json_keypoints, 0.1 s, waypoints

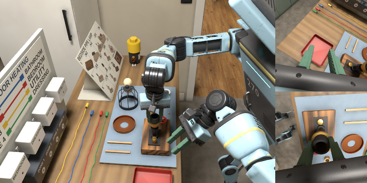R 526 -21 171, 0 -1 -100, 100 -8 0, 36. L 506 177 239, 70 7 -71, 9 -100 0, 35. Base. Camera 680 699 927, -10 -76 -64, -99 16 -4
{"right": {"points": [526.1, -20.4, 290.9, 498.2, -18.8, 170.9, 554.2, -23.6, 171.0]}, "left": {"points": [422.2, 169.1, 324.4, 509.0, 149.9, 239.3, 504.0, 204.7, 239.5]}, "base": [0.0, 0.0, 0.000]}

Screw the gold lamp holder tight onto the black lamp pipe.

{"right": {"points": [525.7, -20.0, 290.9, 503.6, -20.5, 170.9, 548.1, -21.1, 171.0]}, "left": {"points": [421.8, 170.4, 323.9, 508.8, 150.0, 239.1, 504.1, 204.9, 239.1]}, "base": [-0.3, -0.3, 0.000]}
